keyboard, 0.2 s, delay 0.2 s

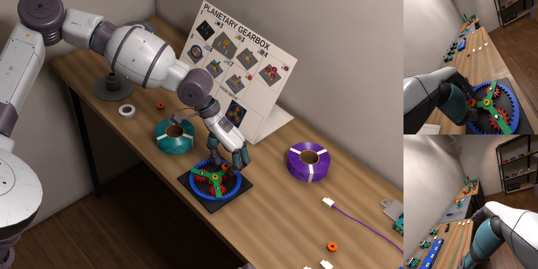R 219 869 325, 65 62 43, 54 2 -84, 119, tips 21 -14 152, 30 130 154, 6 130 155. L 74 1086 918, 0 100 0, -85 0 53, 31, tips 21 -32 153, 34 -84 155, 9 -84 155. Base. Camera 1143, 0 72 69, 100 0 0

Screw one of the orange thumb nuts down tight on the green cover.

L> q2 x1
